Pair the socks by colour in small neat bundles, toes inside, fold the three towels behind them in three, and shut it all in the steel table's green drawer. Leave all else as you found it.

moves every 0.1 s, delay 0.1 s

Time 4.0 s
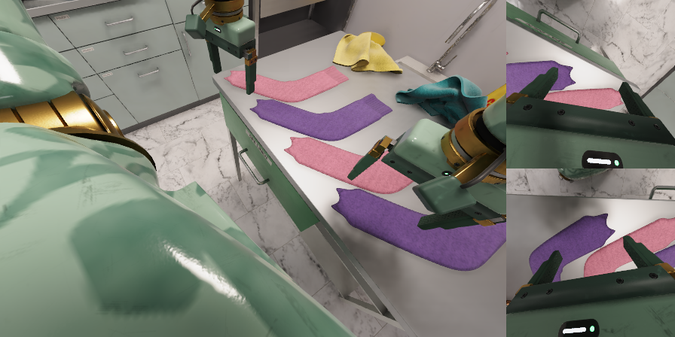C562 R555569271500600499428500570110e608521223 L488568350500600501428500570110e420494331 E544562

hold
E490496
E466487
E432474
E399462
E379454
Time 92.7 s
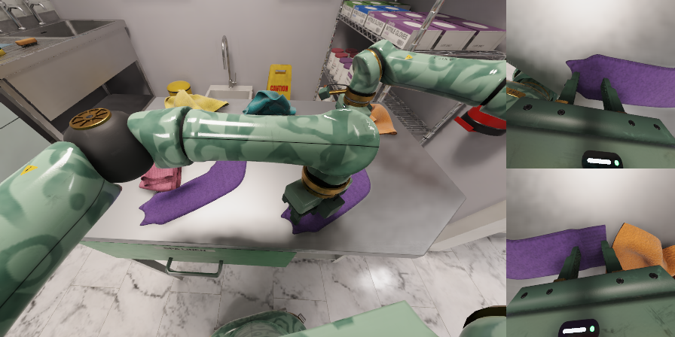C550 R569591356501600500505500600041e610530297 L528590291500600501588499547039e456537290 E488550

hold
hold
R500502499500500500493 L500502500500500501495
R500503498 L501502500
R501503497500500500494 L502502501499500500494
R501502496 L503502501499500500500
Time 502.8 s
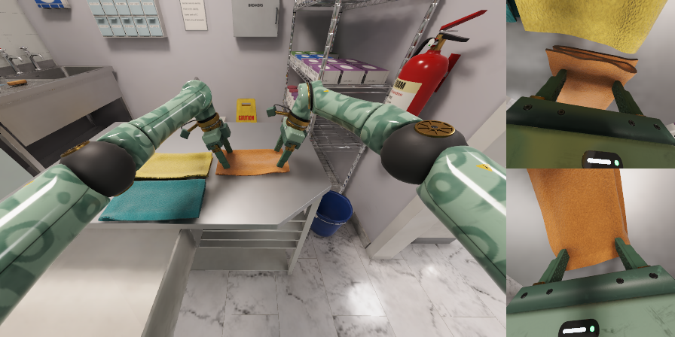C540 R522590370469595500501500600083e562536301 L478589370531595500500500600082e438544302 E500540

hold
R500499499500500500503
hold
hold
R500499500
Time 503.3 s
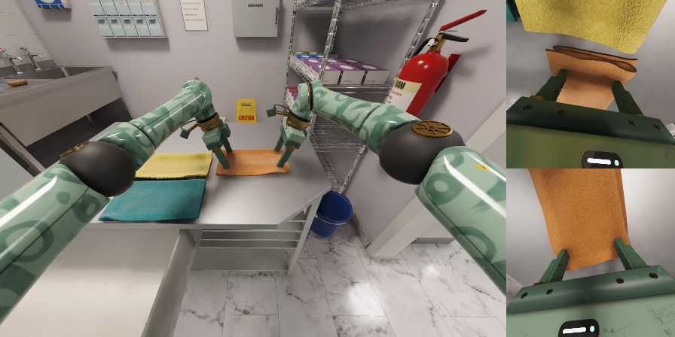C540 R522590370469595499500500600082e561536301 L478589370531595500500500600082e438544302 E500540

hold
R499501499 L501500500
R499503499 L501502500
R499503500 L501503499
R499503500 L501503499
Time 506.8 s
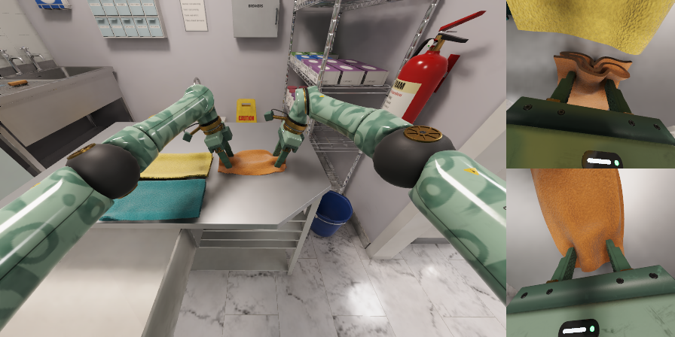C540 R520593370469595500500500600047e560538301 L480592370531595500500500600047e440545302 E500540

hold
hold
R500504500499500500493 L500504500499500500493
hold
L499503500
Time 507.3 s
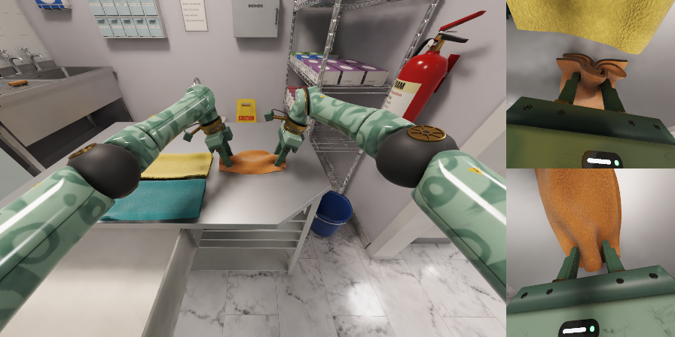C540 R520593370469595501500499600041e561538302 L480592370531595500500500600040e440545302 E500540

L500503500500500500500
R500504499499500500492 L500503500500500500493
hold
R500504500500500500492 L499504500500499500492
hold
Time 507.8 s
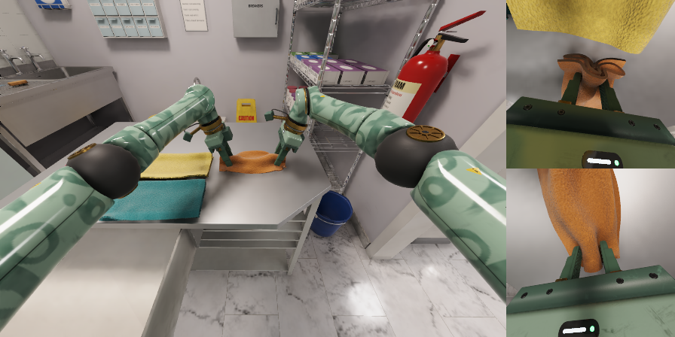C540 R520593370469595500500500600028e560538301 L480592370531595500501499600027e440545302 E500540

R500505500499500499492 L499504500499500500492
R500504500
R500505500500500500492 L499504500499500500492
R500505500500500500500
R500504500
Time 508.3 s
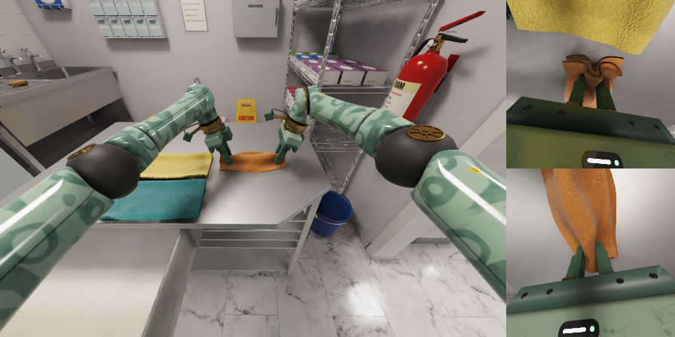C540 R520593370469595501500499600020e560538302 L480592370532595500500500600020e440546302 E500540

hold
R500505500499500500492 L499504500500500501492
hold
hold
R500497499 L499496500499499500500
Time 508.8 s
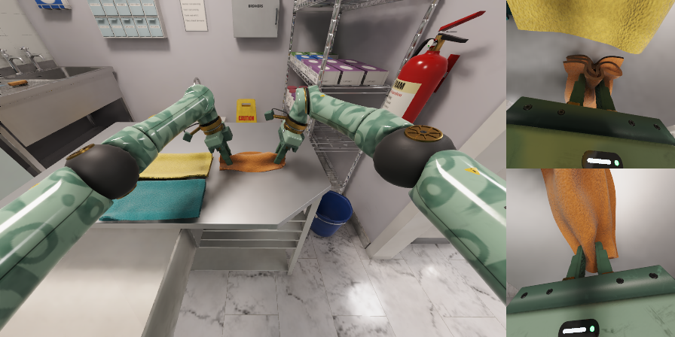C540 R520593370469595500500500600019e560538302 L480592370531595500501499600018e439546302 E500540

R500488497500500499492 L499488498499499500492
R500480494 L499480495
R500475490500500499500 L500474491
R500474485 L500473486500500501500
R500477481500500499500 L501477481499500501500
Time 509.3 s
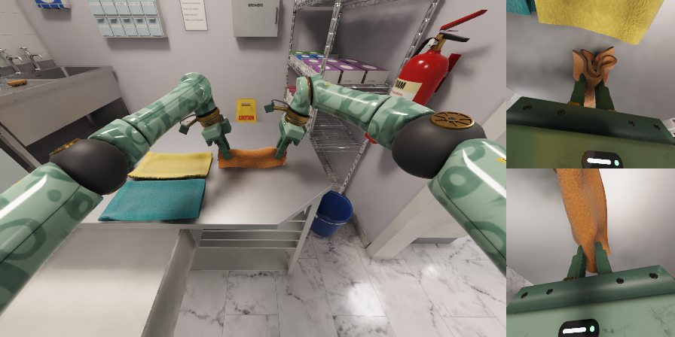C540 R520584367470595500500500600017e564533301 L480583367531595500500500600017e436543302 E500540

R500481478500500498500 L500482478
R500485476 L500485476499500501500
R500489478499500499500 L499489478
R500492483 L500493482
R500496490 L500496490
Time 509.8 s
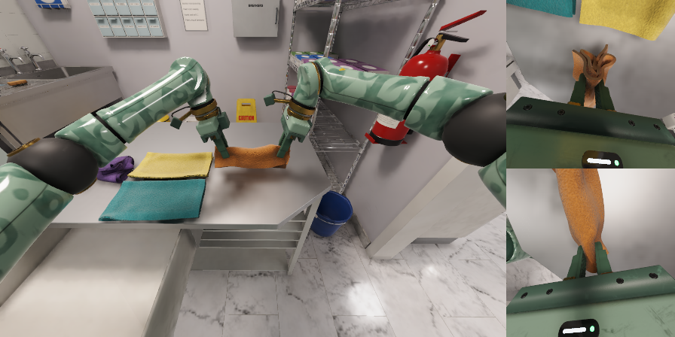C540 R520576357473596500500500600017e577525298 L479575357529596500499500600017e424542300 E500540

hold
hold
hold
hold
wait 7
R500500498 L500500497
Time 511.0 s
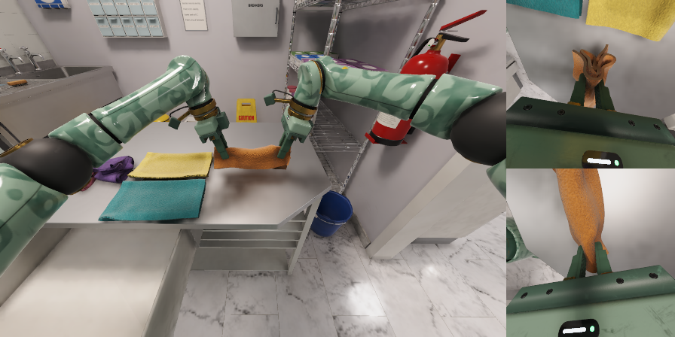C540 R520576355473596500500500600017e579524297 L480574355529596499500501600017e422542300 E500540

R499500487500500499500 L499500487
R498500474 L497500475500500501500
R496500461500500498500 L496500461500500502500
R495501453500500498500 L496501452500500502500
R495501449500500498500 L495502448499500502500
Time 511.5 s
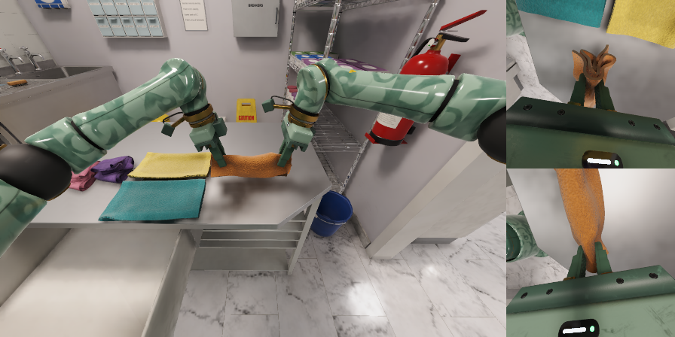C540 R519576343475597500500500600017e585523295 L479575344527596501499499600017e414543297 E500540

R495501449500500498500 L495502448499500502500
R495502448499500497500 L495502448499501502500
R495502448499500497500 L495502448499501502500
R495501449499500498500 L495501448499500503500
R495501449499500498500 L495501447499500503500
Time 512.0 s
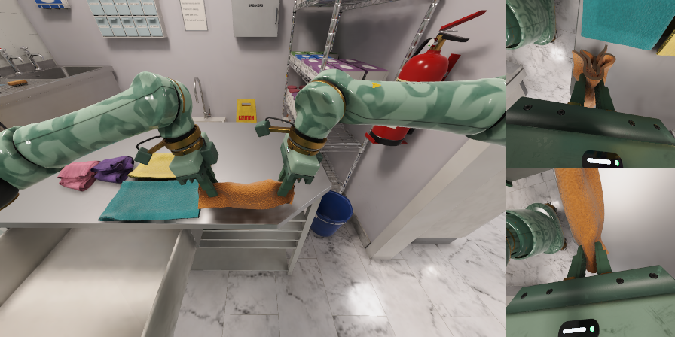C540 R517577317479598501500499600017e595521290 L476576317524597501500499600017e399542291 E500540

R495502448499500498500 L495501448
R495502449499500497500 L495502449499500502500
R496502453 L495501452
R496501458499500498500 L496501457499500502500
R497501466499500498500 L497501466499501502500
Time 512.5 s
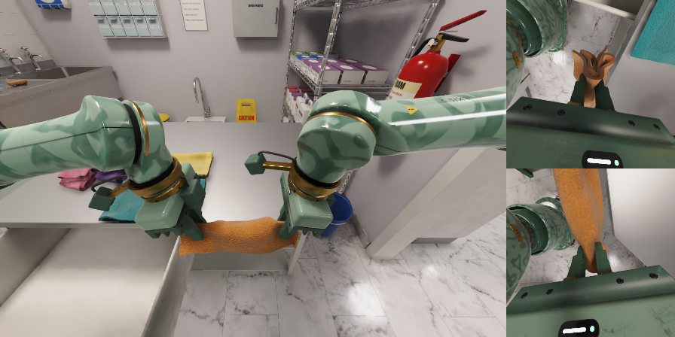C540 R514579292483598501501499600017e596519289 L473577292521598501499499600017e392538286 E500540

R497500474e492492501 L498501474
R498500486500500499500e495495501 L499500485499500501500
Re498499501 L499499494
hold
hold
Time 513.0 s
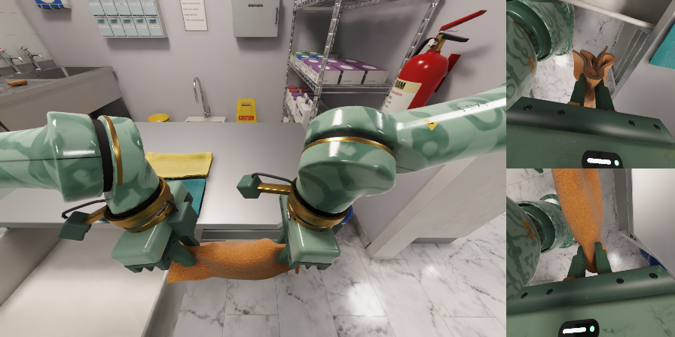C540 R513579283485599500500500600017e593517289 L473578283519598500500500600017e391535285 E500540

hold
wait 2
B500503500
B500509500
B500519500
B500529500
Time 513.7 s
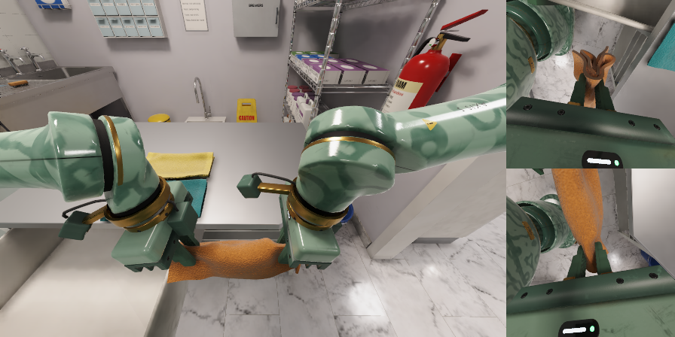C540 R513579283484599500500500600017e594517289 L472578283519598500500500600017e391535285 E500540

B500538500
B500546500
B500553500
B500558501
B500561501
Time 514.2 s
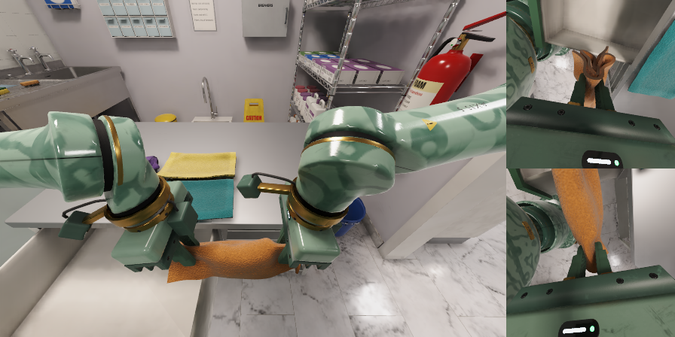C540 R513579283485599500500500600017e596517289 L473578283519598500500500600017e394535285 E500540

B500564500
B500564500
B500564500
B500561501
B499557501
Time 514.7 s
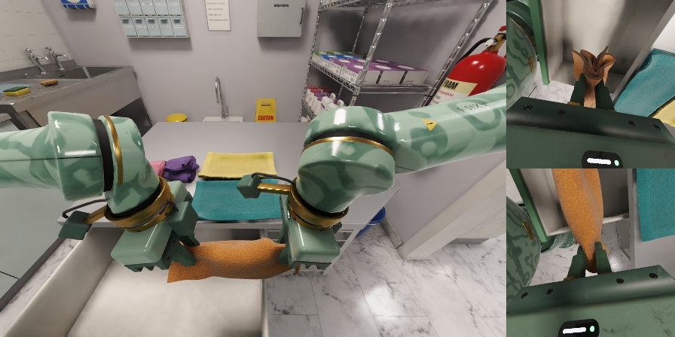C540 R513579283485599500500500600017e597517289 L473578283519598500500500600017e394535285 E500540

B499551500
B500544500
B500536500
B500528500
B500518500
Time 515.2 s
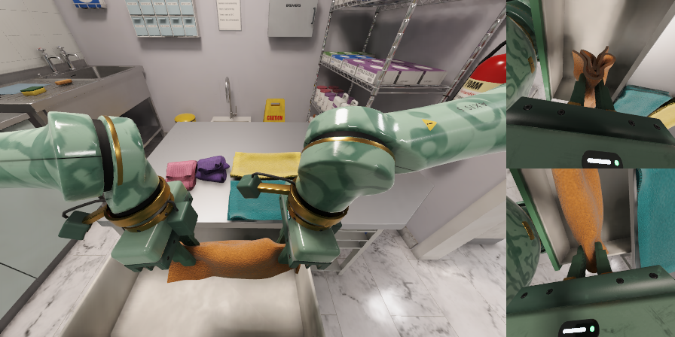C540 R513579283485599500500500600017e595517289 L473578283519598500500500600017e393535285 E500540

B500508500
hold
hold
hold
hold
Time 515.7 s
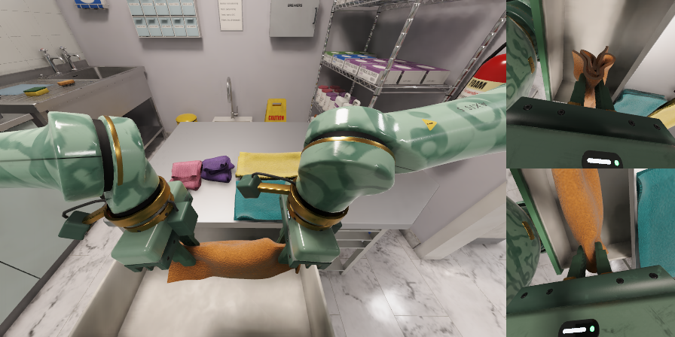C540 R513579283485599500500500600017e593517289 L473578283519598500500500600017e391535285 E500540

hold
hold
hold
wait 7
R500509499 L500509499
R500520499 L500520499
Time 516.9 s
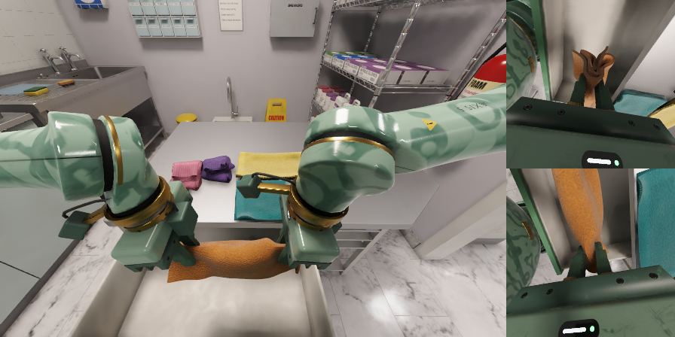C540 R513579283485599500500500600017e593517289 L473578283519598500500500600017e391536285 E500540

R500530499 L500530499
R500535499 L500535499
R500538499 L500538498
R501539499 L500539499
R501539499 L500539499
